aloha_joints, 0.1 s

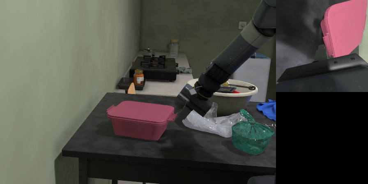R joints -33 39 94 46 28 8, 465 349 812, 18 51 -84, 19 82 54, 0. Torso joints 396. Camera -689 404 1206, 96 8 -25, 9 -100 4
[-0.569, 0.688, 1.635, 0.807, 0.481, 0.147, 0.00, 0.396]

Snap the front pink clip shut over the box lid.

[-0.571, 0.683, 1.632, 0.797, 0.485, 0.160, 0.00, 0.396]
